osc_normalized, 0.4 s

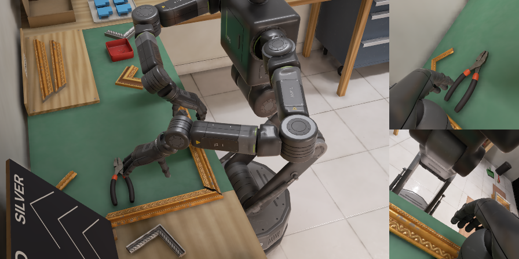R 278 115 80, -1 -1 -100, -100 4 1, 60, tips 15 9 124, 20 84 126, 4 84 125, -13 85 122, -27 87 109. L 471 340 107, 0 0 -100, -86 50 0, 96, tips 15 12 123, 21 -106 124, 4 -106 125, -13 -107 121, -28 -104 102. Base. Camera 608 1225 1109, -22 -69 -69, -95 31 0

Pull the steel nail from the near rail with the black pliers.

[0.000, 0.002, -0.001, 0.000, 0.000, 0.000, -0.26, 0.000, 0.000, 0.000, 0.000, 0.000, 0.000, 0.000, 0.000, 0.000, 0.000, 0.000, 0.000, 0.000, 0.000, 0.000, 0.002, 0.001, -0.001, 0.000, 0.000, 0.000, -1.00, 0.000, 0.000, 0.000, 0.000, 0.000, 0.000, 0.000, 0.000, 0.000, 0.000, 0.000, 0.000, 0.000, 0.000, 0.000, -0.018, 0.442, 0.001]
